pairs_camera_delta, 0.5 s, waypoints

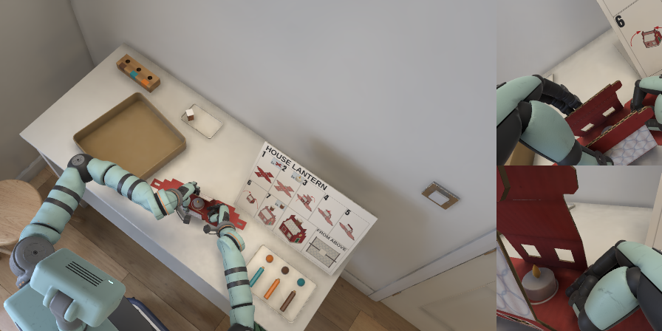R -139 157 1615, -70 -7 71, 48 -79 39, 0, tips 18 37 68, 14 42 105, 5 37 63. L -185 115 1510, 10 45 89, -41 83 -37, 55, tips 13 -1 105, 18 -68 106, 3 -69 105. Base. Camera 1549, 7 -42 -91

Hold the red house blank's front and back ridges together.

R: position x=-1 y=+4 z=+6 rotation rx=-0.1 ry=-0.1 rz=+0.0 thumb thumb_x=+0 thumb_y=+0 thumb_z=+0 index index_x=-2 index_y=+6 index_z=+1 middle middle_x=+0 middle_y=-1 middle_z=+0 | L: position x=+11 y=-23 z=+7 rotation rx=+0.0 ry=+0.1 rz=-0.1 grip=-13 thumb thumb_x=+0 thumb_y=-10 thumb_z=+0 index index_x=+0 index_y=+4 index_z=+0 middle middle_x=+0 middle_y=+4 middle_z=+0 | base forward=+0 left=+0 turn_left=+0.0
